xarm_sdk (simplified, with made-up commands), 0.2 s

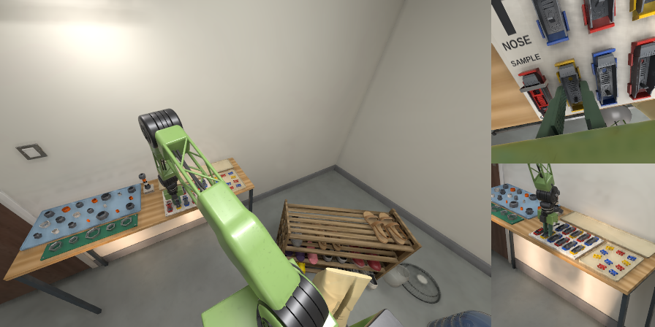R 882 242 18, 0 0 -100, 0 -100 0, 25. Base. Camera 17 155 930, 71 -36 -61, -45 -89 0
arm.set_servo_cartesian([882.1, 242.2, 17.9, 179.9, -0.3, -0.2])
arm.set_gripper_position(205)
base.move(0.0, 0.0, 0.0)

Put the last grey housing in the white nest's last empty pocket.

arm.set_servo_cartesian([882.3, 242.5, 15.7, 179.9, -0.3, -0.2])
arm.set_gripper_position(295)
